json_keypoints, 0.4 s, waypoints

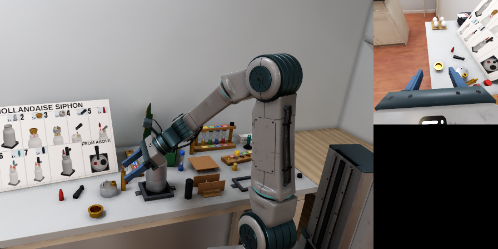R 399 -289 172, 77 2 -63, 9 -99 9, 66. Base. Camera 406 579 689, -19 -91 -38, -98 18 7
{"arm": {"points": [305.9, -291.1, 248.5, 394.9, -246.7, 168.8, 402.7, -331.6, 176.1]}, "base": [0.0, 0.0, 0.000]}

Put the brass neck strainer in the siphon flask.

{"arm": {"points": [429.1, -305.1, 137.5, 497.2, -260.6, 39.5, 499.3, -346.1, 39.4]}}
